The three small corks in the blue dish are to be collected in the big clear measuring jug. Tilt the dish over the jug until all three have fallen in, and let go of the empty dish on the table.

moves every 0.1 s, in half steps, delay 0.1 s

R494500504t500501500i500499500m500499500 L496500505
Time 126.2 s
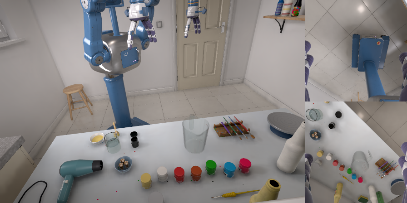C531 R486534433500600500565500576126t500425646i512574647m488574647e421487489 L560543518500600500435500424126t500575645i512426647m488426647e494487574

R492504493500508500500t500509500i500492500m500492500 L497496503
R485516477500520500500t500507503i500495502m500495502
R476534456500536500500t500503500i500496500m500496500
R468548438500548500500t500502499i500497499m500497499
R462562427498558499500t500501498i500498499m500498499
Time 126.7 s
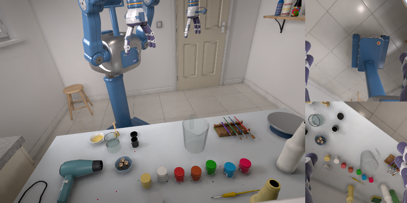C531 R482540424500600501582500558117t500432647i512566648m488566648e419489482 L560542518500600500435500424126t500575645i512426647m488426647e494487574

R458576421498566499500t500502499i500498499m500498499
R458582419498568499500t500504501i500497501m500497501
R458590420500570500500t500514503i500489502m500489502
R459594422499570502500t500503501i500497501m500497501
R460596427497568501500t500508501i500493501m500493501
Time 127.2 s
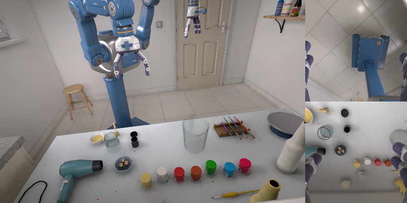C531 R472563402500600501600500499100t500442648i512559648m488559648e414497465 L560542518500600500435500424126t500575645i512426647m488426647e494487574

R460602431497568501500t500493497i500505498m500505498
R461602435497568501500t500494498
R462604438497570501500
R465606441497570501500
R468610445497572501500
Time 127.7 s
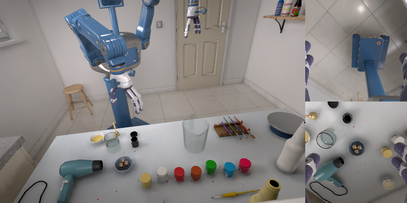C531 R463592384500600501579501439111t500436646i512563646m488563646e413511449 L560542518500600500435500424126t500575645i512426647m488426647e494487574

R470612450497574501500
R472614457497576501500
R475614465496578500500
R480606475496566499500
R484590485498546499500
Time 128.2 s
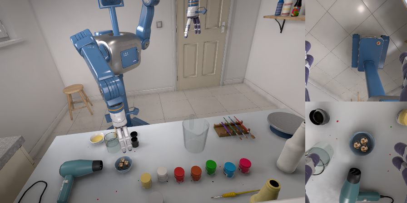C531 R458623371500600501523501403111t500435646i512563646m488563646e418531439 L560542518500600500435500424126t500575645i512426647m488426647e494487574

R488570493498526499500
R491554501
R492530505
R491510507
hold
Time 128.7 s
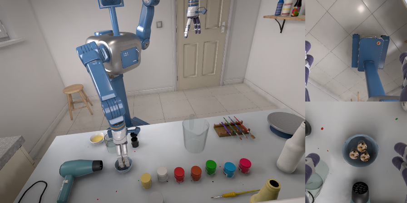C531 R457635370500600501512501401111t500435646i512563646m488563646e420539437 L560542518500600500435500424126t500575645i512426647m488426647e494487574

hold
hold
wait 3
R491494507
hold
hold
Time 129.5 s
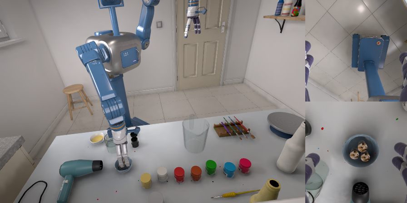C531 R457635370500600501513501401111t500435646i512563646m488563646e420539437 L560542518500600500435500424126t500575645i512426647m488426647e494487574

R490500505t500501500i500498500m500498500
R477518498t500505501i500497501m500497501
R467538491t500512502i500491502m500491502
R468552494t500503501i500497501m500497501
R477556500t500509501i500492501m500492501
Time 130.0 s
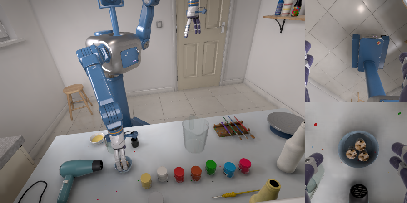C531 R453643368500600501512501401097t500443647i512558648m488558648e420545435 L560542518500600500435500424126t500575645i512426647m488426647e494487574

R483548504t500497498i500500499m500501499
R489532506t500503500i500497500m500497500
R493514508t500495499i500503499m500503499
Rt500497499
hold
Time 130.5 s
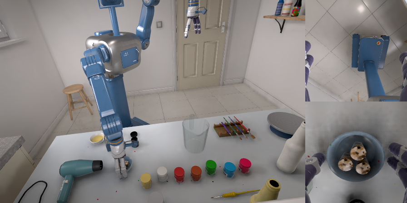C531 R453652367500600501513501401098t500442646i512557647m488557647e422552435 L560542518500600500435500424126t500575645i512426647m488426647e494487574

hold
Rt500513500i500489500m500489500
Rt500514500
Ri500489500m500489500
Ri500489500m500489500
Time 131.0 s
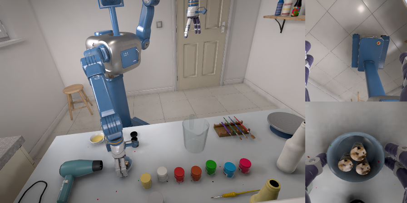C531 R453651367500600501513501401077t500453646i512547647m488547647e422552435 L560542518500600500435500424126t500575645i512426647m488426647e494487574

Rt500502500i500489500m500489500
Rt500504500i500489500m500489500
Rt500496500i500500499m500500499
Rt500502500i500498499m500498499
Rt500509500i500495499m500495499
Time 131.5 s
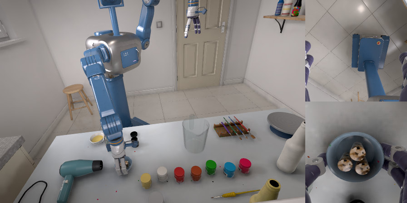C531 R453651367500600501513501401071t500452646i512540646m488540646e422552435 L560542518500600500435500424126t500575645i512426647m488426647e494487574

Rt500514499i500491499m500492499
R490484509t500512499m500491499
R492466510t500513499i500487499m500487499
R498444510t500513499
R506428511499502502500
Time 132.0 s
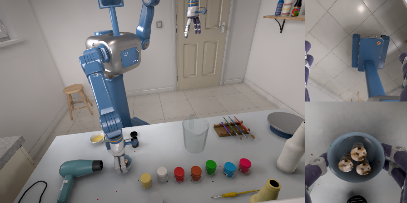C531 R453646367500600501513501401067t500455645i512539647m488539647e421547435 L560542518500600500435500424126t500575645i512426647m488426647e494487574

R521416517499504502500
R538408523499506502500
R552410527501506498500
R564416529501504492500
R571428534501504487500
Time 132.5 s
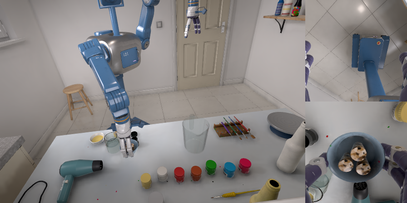C531 R467623371503600500509500400067t500456645i512539647m488539647e424535440 L560542518500600500435500424126t500575645i512426647m488426647e494487574

R575440538500504483500
R582448538500504477500
R584454539499504474500
R588460538500504472500
R591466537498504471500
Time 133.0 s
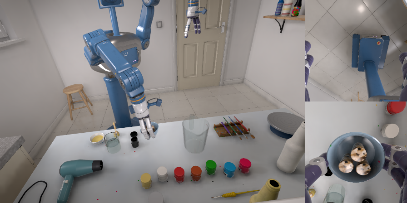C531 R492610379523597499506498400067t500456645i512539647m488539647e430527446 L560542518500600500435500424126t500575645i512426647m488426647e494487574

R595472537499504470500
R595478537499504470500
R595486537498502467500
R599492538496502466500
R589496537497504469500
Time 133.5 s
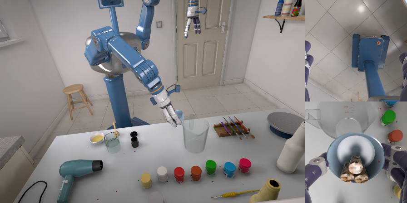C531 R520604387548588496503494400067t500456645i512539647m488539647e439527451 L560542518500600500435500424126t500575645i512426647m488426647e494487574

R579500533498504471500
R560502528499502476500
R541502520498500482500
R524502516499500487500
hold
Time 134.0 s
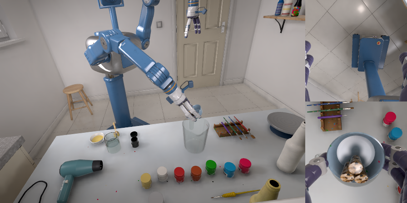C531 R538605392563578494500493400067t500456645i512539647m488539647e445530454 L560542518500600500435500424126t500575645i512426647m488426647e494487574

hold
hold
hold
hold
R497500507499500491500
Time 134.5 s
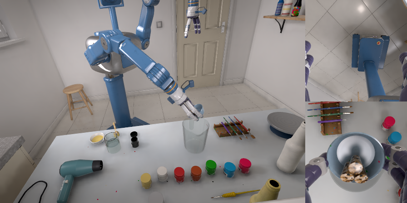C531 R538604392564577494499492400067t500456645i512539647m488539647e445530454 L560542518500600500435500424126t500575645i512426647m488426647e494487574

R504498506497500480500
R506498507499500470500
R511498504497500463500
R511500504495500462500
R511502504495500462500
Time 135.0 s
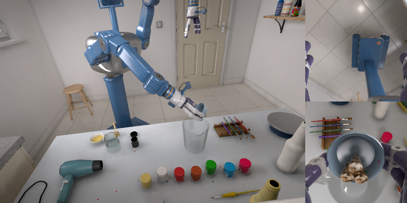C531 R542604392581558492497490401067t500456645i512539647m488539647e443531452 L560542518500600500435500424126t500575645i512426647m488426647e494487574

R509502505496500460500
R507500505496500460500
R500500504496500460500
R496500505496500460500
R489498506495500462500
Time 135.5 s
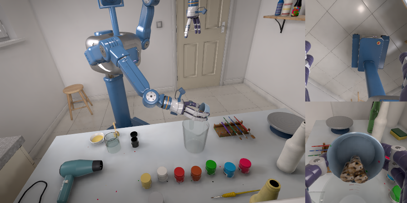C531 R546604391596525491493489401067t500456645i512539647m488539647e443539448 L560542518500600500435500424126t500575645i512426647m488426647e494487574

R483496506495500462500
R481496505495500462500
R481498505495500462500
R483500506495500462500
R482500508495500462500
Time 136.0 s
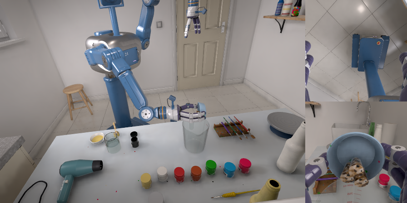C531 R542603391599490490489488401067t500456645i512539647m488539647e444553446 L560542518500600500435500424126t500575645i512426647m488426647e494487574

R484500509497500469500
R486502509499500476500
hold
hold
R493498506500500500500
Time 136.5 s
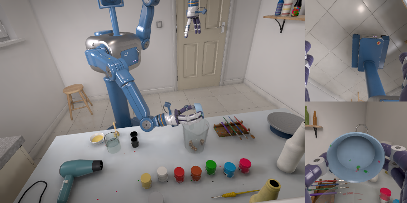C531 R540603392596472490487488402067t500456645i512539647m488539647e445563447 L560542518500600500435500424126t500575645i512426647m488426647e494487574

hold
hold
R465494495500500511500
R433492485501500524500
R402488475502500535500
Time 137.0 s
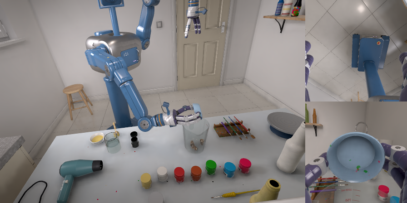C531 R535603390597479490488488402067t500456645i512539647m488539647e441556444 L560543518500600500435500424126t500575645i512426647m488426647e494487574

R385486470500498543500
R377488468501498548500
R374490466502498550500
R376494467502498550500
R376496465503498553500
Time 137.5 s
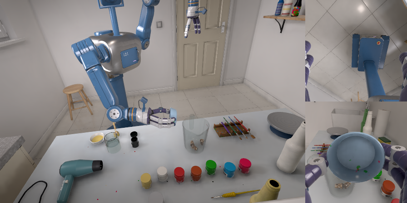C531 R505602382598520492495486401067t500456645i512539647m488539647e410532436 L560542518500600500435500424126t500575645i512426647m488426647e494487574

R376500465504498557500
R378502466503498559500
R378508466501498565500
R384516468502498567500
R398526471504500568500
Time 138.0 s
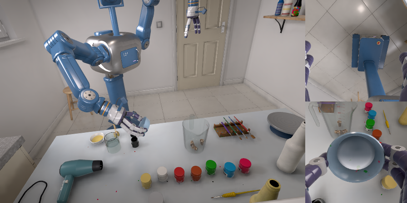C531 R474606374574567496505489401067t500456645i512539647m488539647e389526438 L559542518500600500435500424126t500575645i512426647m488426647e494487574

R413534475502500567500
R426542480501500569500
R441550486501500569500
R452560490501500569500
R465570495501500563500
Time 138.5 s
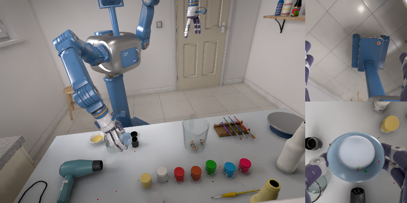C531 R456620368524597499511496401067t500456645i512539647m488539647e405529437 L560542518500600500435500424126t500575645i512426647m488426647e494487574

R474588501501500548500
R479600505500500528500
R481598505499500514500
R487582506
R489562506
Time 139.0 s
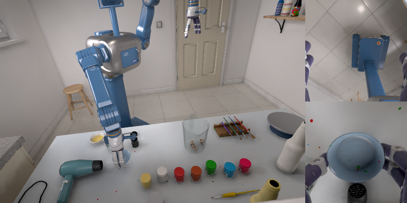C531 R453645367500600501512501401067t500456645i512539647m488539647e420547435 L560542518500600500435500424126t500575645i512426647m488426647e494487574

R490540509
R492518510
hold
hold
hold
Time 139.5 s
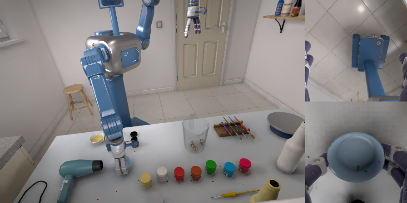C531 R453652367500600500513500401067t500456645i512539647m488539647e422552435 L560542518500600500435500424126t500575645i512426647m488426647e494487574

Rt500510499i500491499m500491499
R491492507t500503500i500497500m500497500
R491490507t500499500i500501500m500501500
R490488509t500497500i500503500m500503500
R490484509t500495500i500505500m500505500
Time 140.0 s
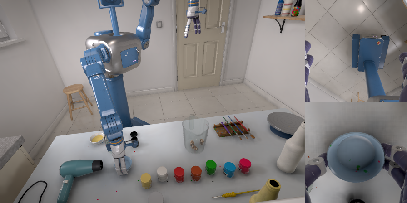C531 R453651367500600500513500401071t500453645i512541647m488541647e421551435 L560542518500600500435500424126t500575645i512426647m488426647e494487574

R489474506t500484500i500519500m500519500
R489450506t500480500i500522500m500522500
R490428509t500489500i500516499m500516499
R491408507t500496500
R489396506
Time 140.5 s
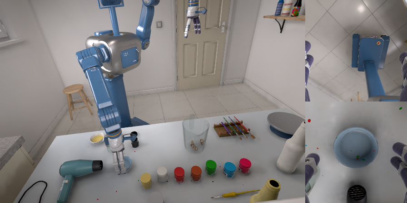C531 R453637367500600500513500401110t500436646i512563647m488563647e418541436 L560542518500600500435500424126t500575645i512426647m488426647e494487574

R489404506
R491416507
R491434507
R491454507
R492476505
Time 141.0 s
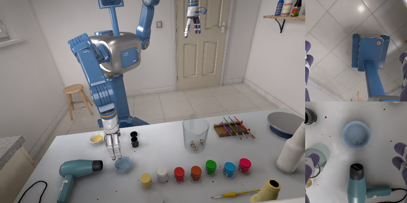C531 R452617367500600500513500401111t500435646i512563646m488563646e414530438 L560542518500600500435500424126t500575645i512426647m488426647e494487574

R492492505
hold
hold
hold
hold
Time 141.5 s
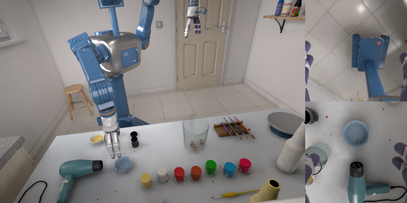C531 R453617367500600500513500401111t500435646i512563646m488563646e414530438 L560542518500600500435500424126t500575645i512426647m488426647e494487574

hold
hold
hold
hold
hold
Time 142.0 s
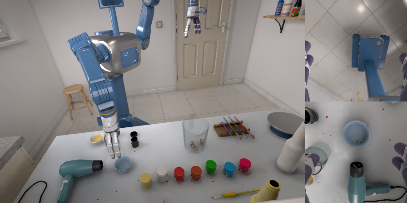C531 R453617367500600500513500401111t500435646i512563646m488563646e414530438 L560542518500600500435500424126t500575645i512426647m488426647e494487574

hold
hold
hold
hold
hold
